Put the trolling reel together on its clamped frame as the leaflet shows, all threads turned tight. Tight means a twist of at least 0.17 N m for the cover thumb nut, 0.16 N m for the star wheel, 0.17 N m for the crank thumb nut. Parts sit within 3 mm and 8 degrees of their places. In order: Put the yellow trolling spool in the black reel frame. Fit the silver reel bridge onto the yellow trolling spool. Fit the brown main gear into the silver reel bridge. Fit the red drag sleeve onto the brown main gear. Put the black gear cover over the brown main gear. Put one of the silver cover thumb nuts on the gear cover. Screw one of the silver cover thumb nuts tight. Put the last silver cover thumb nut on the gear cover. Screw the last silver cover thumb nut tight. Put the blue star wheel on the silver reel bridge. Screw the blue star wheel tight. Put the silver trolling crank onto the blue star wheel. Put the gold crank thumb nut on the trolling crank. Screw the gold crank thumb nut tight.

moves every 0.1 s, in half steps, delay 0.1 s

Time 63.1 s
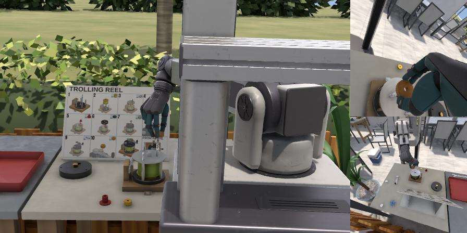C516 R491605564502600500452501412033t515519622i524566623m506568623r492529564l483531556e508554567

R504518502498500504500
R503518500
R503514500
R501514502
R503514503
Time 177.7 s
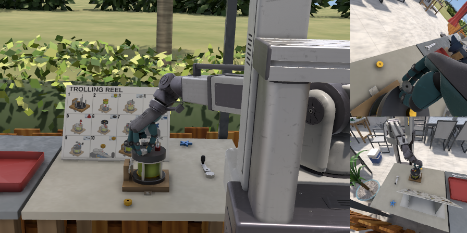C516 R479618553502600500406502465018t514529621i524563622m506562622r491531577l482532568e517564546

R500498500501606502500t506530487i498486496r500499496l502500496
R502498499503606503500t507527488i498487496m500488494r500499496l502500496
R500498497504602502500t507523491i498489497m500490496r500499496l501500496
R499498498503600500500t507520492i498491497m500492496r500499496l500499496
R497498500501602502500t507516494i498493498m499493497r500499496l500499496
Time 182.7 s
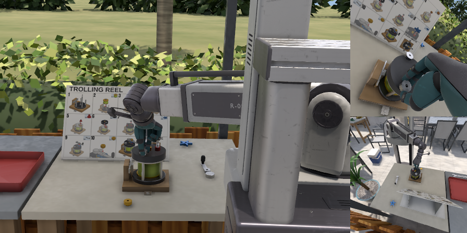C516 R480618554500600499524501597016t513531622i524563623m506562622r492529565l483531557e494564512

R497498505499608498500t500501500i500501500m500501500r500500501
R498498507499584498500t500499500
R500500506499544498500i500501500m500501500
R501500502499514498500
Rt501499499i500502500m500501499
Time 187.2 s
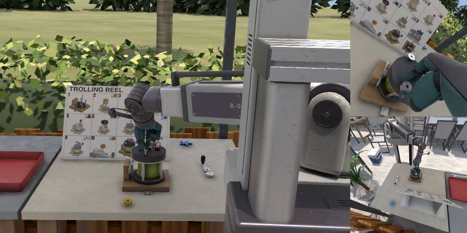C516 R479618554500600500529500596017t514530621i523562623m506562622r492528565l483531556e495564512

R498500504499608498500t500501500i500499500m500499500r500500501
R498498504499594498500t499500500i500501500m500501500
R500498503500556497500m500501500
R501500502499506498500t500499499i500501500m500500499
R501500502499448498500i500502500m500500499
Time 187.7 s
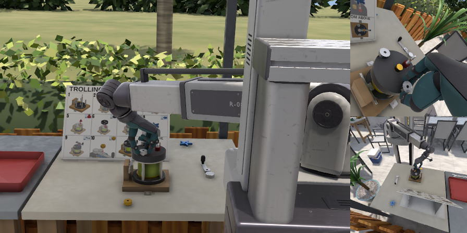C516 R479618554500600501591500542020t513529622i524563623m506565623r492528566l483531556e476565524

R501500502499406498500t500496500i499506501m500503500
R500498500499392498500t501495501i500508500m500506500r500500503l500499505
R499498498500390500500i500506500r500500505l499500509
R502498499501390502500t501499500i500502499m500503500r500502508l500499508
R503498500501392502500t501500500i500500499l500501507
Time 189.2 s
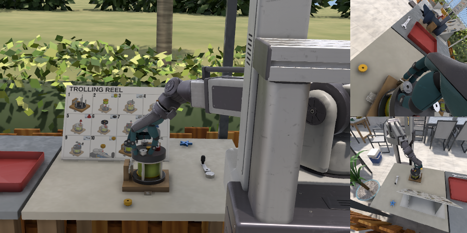C516 R479618553502600502400502495032t515524622i523571623m506571622r492531578l482532570e520564537

R501500504497390500500i500496500m500496500
R500500503497398500500t500499500i500496500m500496500
R501498502497466500500i500496500m500496500
R501498502497550500500t500501500i500498500m500498500
R503498500497596500500t501510498i500497499m500498499r500500499
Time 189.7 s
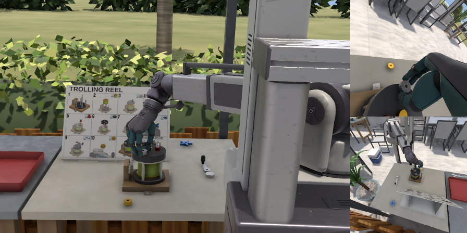C516 R479618553500600502436501423023t515526622i523565623m506565623r492531578l482532570e509564555

R503498500498608501500t502524492i499490497m500491496r500499496l501500497
R501500502501608502500t505534484i498484494m499485493l501499496
R500498500501608502500t506531486i497484495r500499496l502499496
R500498500501608502500t507529487i497485496r500499496l501499496
R500498500503604503500t506527488i497486496m500488495r500499496l501500496
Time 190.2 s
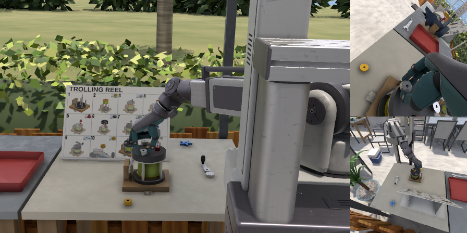C516 R479618553502600500401502512016t513531621i524562622m506562621r492530575l483531566e521564534

R497498500503600503500t506525490i498486496m500490496r500499496l501499496
R497498500501598502500t505521492i498489497m500492497r500499496l501500496
R497498500502600499500t505518494i498492498m500493498r500499496l501500497
R498498501502606499500t505515495i498493498m501494498r500499496l500500498
R497498503503608500500t505512496i498493498m501495498r500499496l500500498
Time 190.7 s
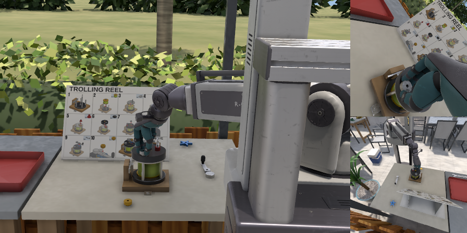C516 R479618553501600499453501588016t513531621i524563623m505563622r492529569l484530560e513564515

R498500504503608500500t504511496m500495498r500500496
R498500504502608499500t504513496m500494497l500501499
R498498504500608497500t504516495i499491498m500492497
R498498504499610498500t502508498i499495499m500496499r500500499
R501500504500608500500t500501500i500501500m500500501r500500501l500499501
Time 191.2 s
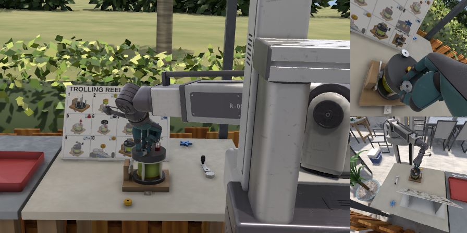C516 R479618554500600500551500586017t514530622i523563623m506563622r492528565l483531557e489565514

R501500504500588497500t500499500m500501500
R500498503500548497500i500501500
R500500503499518498500t501500499i500501500m500501499
Rt501499500i500502500m500501500
Rt501495500i500505500m500505500
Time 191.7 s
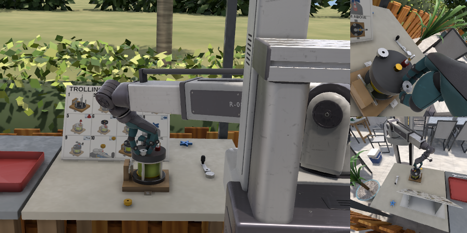C516 R479618554500600501591500540021t514528622i523564623m506565623r492528566l483530558e476565524

Ri500505500m500506500r499501505l500500502
Rt500497500i500504500m500504500r499501506l500501508
R503498503r500501504l500501507
R503498503500476500500r500501503l500501506
R501500502500432500500r500501503
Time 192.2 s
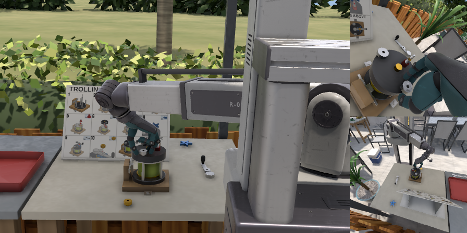C516 R479618554501600500592499540031t515524622i523570623m506571623r492529572l483531563e475565525

R500500500498402501500r499501503
R502498499500390500500r499501503l500501502
R502498499500388500500r500501503l500501502
R502498499500390500500l500501502
R502498499501390502500l500501504
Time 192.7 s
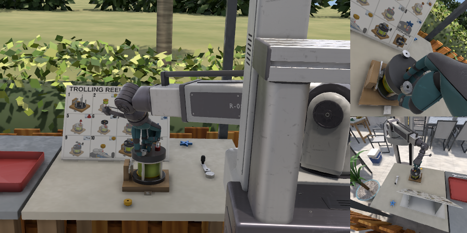C516 R479618554501600499540500592032t515524622i523570623m506571623r491531576l482531567e494564513

R502498499500390503500
R503498500500392503500
R503496503500398503500l500500501
R503496503500400503500
R503498503500402503500
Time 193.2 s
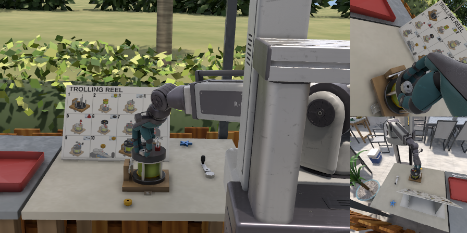C516 R479618553503600500435502576032t515524622i523571623m506571623r492531579l482532570e516564517

R503500503498400504500
R503498503497396503500
R503498503497392500500t500502500i500499500m500499500
R501498504497392500500t500505500i500496500m500496500
R500498503496392501500m500496500
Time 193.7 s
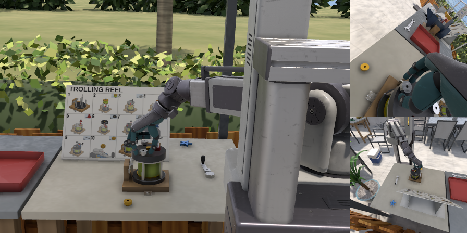C516 R479618553502600502401502489031t515524622i523570623m506571623r492531579l482532570e520564539

R503498503496390501500t500504500i500496500m500496500
R503498503497410500500t500499500i500496500m500496500
R500500503497490500500i500496500m500496500
R501500502497568500500t501504499i500499500m500499500
R503498500498602501500t502519494i499492498m500493497r500499496l501500498
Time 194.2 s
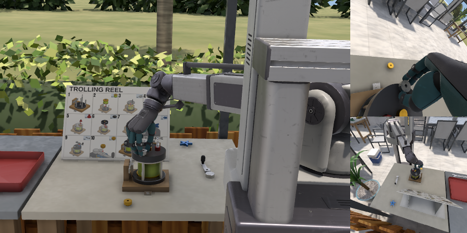C516 R479618554500600502431501427022t515527622i524565623m506564623r492531579l482532570e509564555

R503498500500608500500t504531487i498486496m499487494l501499496
R502498499501610502500t505533484i498484494m499486493r500499496l502499496
R500498500501608502500t506531486i498484495m499487494r500499496l502499496
R499498498501606502500t507529487m500489495r500499496l501499496
R499496498503604503500t508527489i497486496m500490496r500499496l501499496
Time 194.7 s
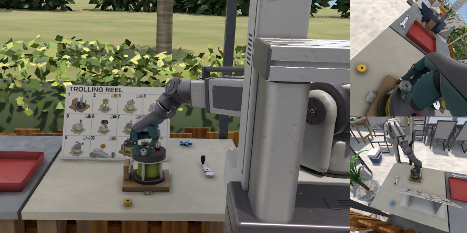C516 R479618554502600500402502518015t512532621i524562622m506561621r492530574l483531566e521564533

R499496498503602503500t508524490i497488497m500492497r500499496l501499496
R497498500501600502500t508519493i498492498m500494498r500499496l501500497
R497498500503602500500t508516494i498493498m500495498r500499496l500500498
R496498501503606500500t507513496i498494499m500496499r500499496l500500498
R495498504503610500500t507512497m500497499r500499496l500501498
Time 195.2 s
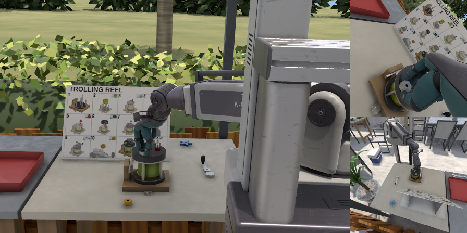C516 R480618554501600499458502591016t513531621i524563623m506562622r492529569l484530560e512564514

R495498504503610500500r500500496
R498500504502610499500i499495498l500501499
R500500506502610499500t504510497i500496499
R500500506502608499500t501504499i500498500m500499500r499500500
R500500506499606498500t499500500i500500501m500501500r500500501
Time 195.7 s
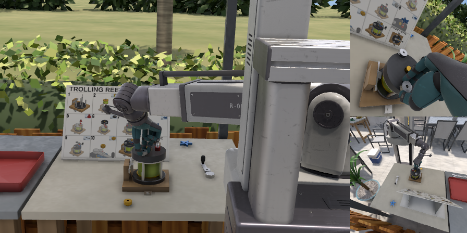C516 R479618554500600500548501588017t515530622i523563623m506563622r492528565l483531557e487565515

R501498504499576498500i500501500
R501498504499534498500t501499500
R501500502499474498500i500502500m500500499
R500500500499422498500t501498499i499503500m500502499
R502498499500398500500t501495499i500508500m500506500r500500503l500500504
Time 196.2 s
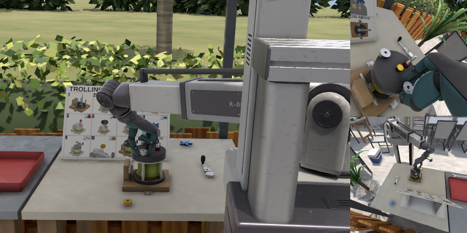C516 R479618554500600500587500550021t514528622i523564623m506565623r492528566l483531557e477565523

R502498499500390500500i500508500m500507501
R502498499500390500500t500497500i501504499m500504500r499503506l499500509
R500498500501392502500m500501500r499502506l500500505
R502498499501390502500t500500501r499502506
R503498500500390503500t500501500r500501504l500500504
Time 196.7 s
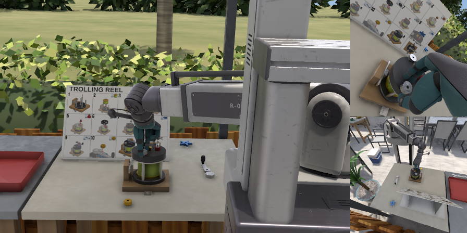C516 R479618554502600499505501600033t515523622i524571623m506572622r492530573l482531564e500564512

R503498500500394503500t500501500r500501503l500502506
R504498502500398503500
R503498503500400503500r500500501l500501502
R503498503500400503500l500500502
R503498503498400501500l500500501
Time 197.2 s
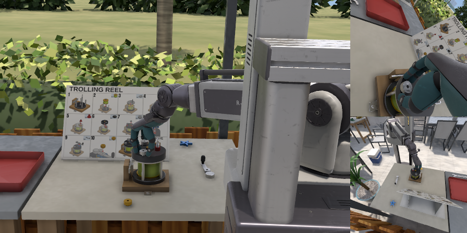C516 R479618553502600500419502558032t515524622i524571622m506571623r491532578l482532570e519564522

R503498503498394501500
R501498504497390503500t500503500m500498500
R501498504496390501500t500505500i500497500m500494500
R501498504497390500500i500493500m500496500
R503498503497390500500t500504500i500492500m500496500
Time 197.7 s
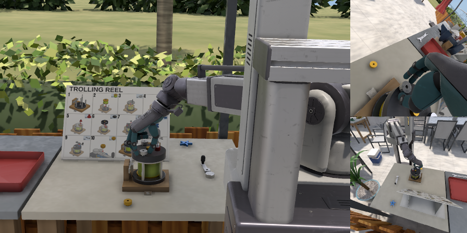C516 R479618553501600502407502464028t515526622i524570622m506569623r491531578l482532570e517564546

R501500502496430498500t500504500i500498500m500496500
R500500503497518500500t500499500i500498500m500496500
R501498502497584500500t500506498i499499500m500499499
R503498500498606501500t502519493i499492498m500493497r500499496l501500498
R502498499501608502500t504530487i498486496m499487494l501499496
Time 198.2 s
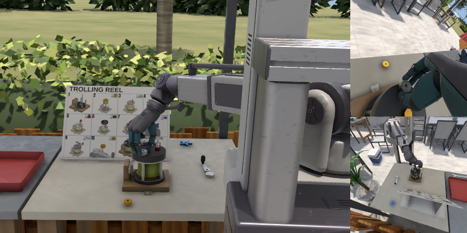C516 R479618554501600501416501446020t515529622i524565623m506564622r491531578l482532570e514564551

R502498499501608502500t506530486i498485495m499487494r500499496l502499496
R500498500501608502500m499488495r500499496l502499496
R499498498501606502500t507528488r500499496l501500496
R499496498503604503500t507526489i498487497m500490496r500499496l501499496
R497496500504600502500t507524490i498488497m500492497r500499496l501499496
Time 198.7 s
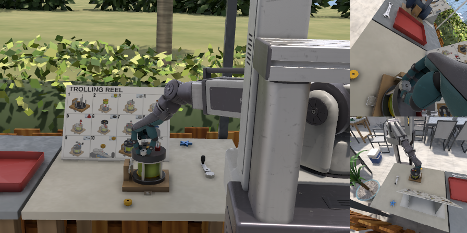C516 R479618554502600499410502543015t512532621i524563622m505561621r492530573l484531564e521564527

R497498500503600500500t507521491i498490497m501493497r500499496l501500497
R496498501503604500500t507518494i498492498m500495498r500499496l500500498
R496498501503608500500t507515495i498493498m500496498r500499496l500501498
R497498503503608500500t507514495i499494498r500500496
R497498505503608500500t507513496i499494499m500496499r500500496l500501499
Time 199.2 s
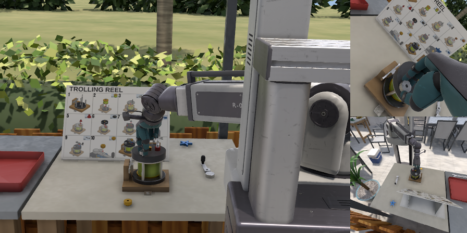C516 R480618554501600499484501599016t512531621i523563623m505562622r492528568l484530559e506564512

R497498505502608499500t507514496i499493499
R497498505500610500500t505512497i499494499r500500498
R498500507500608500500t501504499i500498499m500499499r500500501
R498500507500600497500t500500499i500501500m500501500
R500500506500562497500
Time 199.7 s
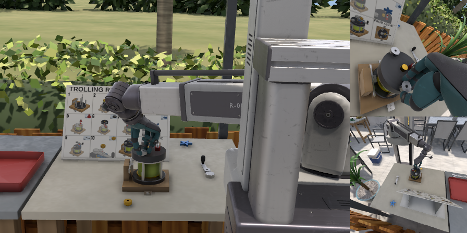C516 R479618554499600500569501572017t512530622i523563623m505562622r492528565l483531557e482565519

R501500504499528498500t502500500i500502500m500501500
Rt501499500i500502500
Rt501497500i500504500m500503499
Rt502495500i500505500m500506500r500500503l500500502
Rm501506500r500500505l500500508
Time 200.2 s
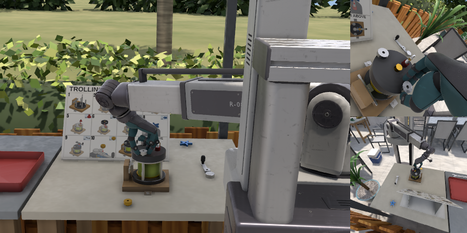C516 R479618554500600500592500540023t512527622i524566623m505565622r492528566l483531557e475565525

R501498502500490500500t502498500r499502508l500499508
R501498502500450500500i500501500l499501508
R501500502500412500500r499502505
R502500499500394500500l499502504
R500498497500388500500r500501502
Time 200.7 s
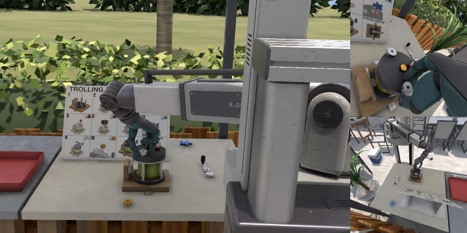C516 R479618554501600500573500569032t515524621i524570623m506571622r491530576l482531567e482565519

R502498499501388502500
R502498499500392503500l500500501
R502498499500390503500
R503498500500392503500
R504498502500396503500l501500501
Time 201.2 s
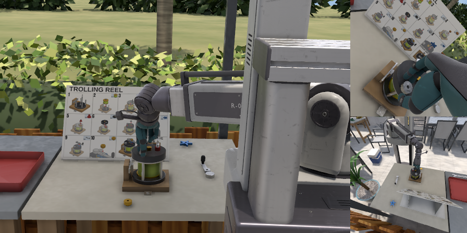C516 R479618553502600499478501598032t515524622i524570623m506571622r491531578l482532569e507564512

R504498502500404503500
R503498503500404503500
R503498503500402503500i500502500m500501500l500500501
R503498503497398503500t500503500i500498500m500498500
R503498503497394503500t500506500i500494500m500494500
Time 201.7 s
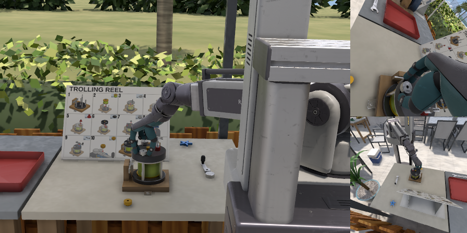C516 R479618553502600501408502539032t515524622i524571623m506571622r491532578l482532570e521564526

R501498504497390503500t500504501i500491500m500491501
R500498503496390501500t500503500i500496500m500497500
R500498503496448501500t500499500i500497500m500496500
R501500502498536501500t500505498m500499499r500500499l501500500
R503500500500592500500t501517494i499493498m500493497r500499496l501500498
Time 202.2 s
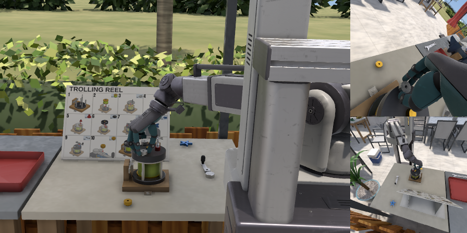C516 R479618553501600501410501456022t515527622i524564623m506564623r491532578l482532570e516564548

R503498500500608500500t503528489i498488496m499489495l501499496
R501498502501606502500t506530487i498486495m499486494r500499496l502499496
R500496500501606502500i498485495r500499496l502500496
R499496498501602502500r500499496l502500496
R499496498503600503500t507527489i497485496m500488495r500499496l501499496
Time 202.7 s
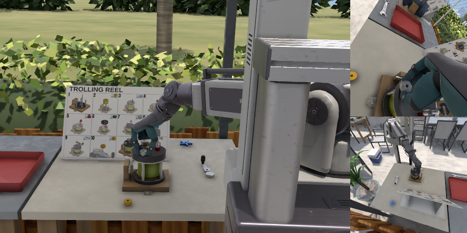C516 R479618554502600499412502547016t513531621i524562622m505561622r491530574l483531565e521564526

R497496500503600500500t507524490i497487496m500489495r500499496l500499496
R497498500503604500500t507521492i498488497m500491496r500499496l500499496
R496498501503606500500t506517494i498491498m500493497r500499496
R497498503502608499500t506514495i499492498m500494498r500499496l501501498
R498498504502608499500t505512496m501495498r500500496
